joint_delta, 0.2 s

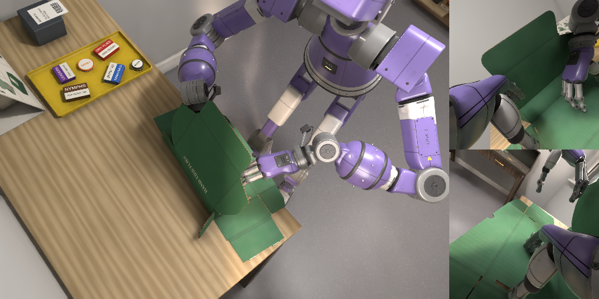R joints 48 40 -30 110 67 -73 -37, 439 -123 17, 2 1 -100, 31 95 1, 83, tips 15 -2 124, 21 96 125, 4 96 125, -13 97 122. L joints 69 52 -62 132 19 -51 49, 475 48 129, 33 -23 -91, -76 51 -40, 83, tips 15 2 124, 21 -96 125, 4 -96 125, -13 -96 122. Torso joints 406. Base. Camera 1014 217 1201, -45 -23 -87, -64 76 13

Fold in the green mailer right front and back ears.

R497495493484495503492503t499501500i500500500m499509501r500500500 L500469498498484470505501i500500500m500500500r500500500 B500500500
